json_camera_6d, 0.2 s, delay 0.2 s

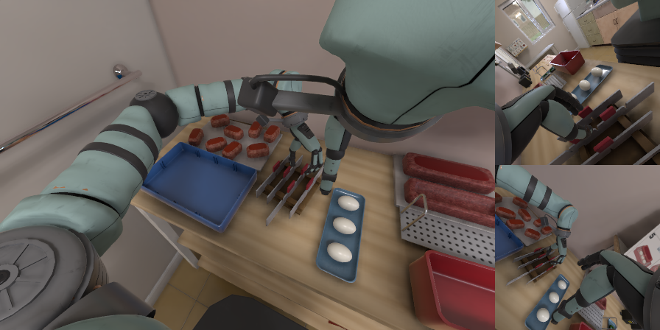R 113 -9 254, 6 67 74, 43 -68 59, 81, tips 13 -10 103, 18 89 104, 3 90 105. L 141 4 510, -5 77 64, -78 -43 46, 30, tips 13 -18 105, 18 -60 106, 4 -60 105. Base. Head 26 41. Camera 491, -6 -67 -74
{"right": {"position": [0.113, -0.009, 0.254], "rotation": [-0.900, -0.284, 0.331, 0.432, -0.684, 0.588], "gripper": 0.081, "thumb": [0.013, -0.010, 0.103], "index": [0.018, 0.089, 0.104], "middle": [0.003, 0.090, 0.105]}, "left": {"position": [0.141, 0.004, 0.510], "rotation": [-0.627, 0.473, -0.619, -0.777, -0.434, 0.456], "gripper": 0.030, "thumb": [0.013, -0.018, 0.105], "index": [0.018, -0.060, 0.106], "middle": [0.004, -0.060, 0.105]}, "base": [0.000, 0.000, 0.000], "head": [0.452, 0.715]}

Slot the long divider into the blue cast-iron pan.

{"right": {"position": [0.113, -0.009, 0.254], "rotation": [-0.900, -0.283, 0.331, 0.432, -0.685, 0.587], "gripper": 0.081, "thumb": [0.013, -0.010, 0.103], "index": [0.018, 0.089, 0.104], "middle": [0.003, 0.090, 0.105]}, "left": {"position": [0.143, 0.018, 0.526], "rotation": [-0.627, 0.474, -0.618, -0.777, -0.434, 0.455], "gripper": 0.014, "thumb": [0.013, -0.025, 0.104], "index": [0.018, -0.052, 0.106], "middle": [0.004, -0.053, 0.105]}, "base": [0.000, 0.000, 0.000], "head": [0.452, 0.715]}
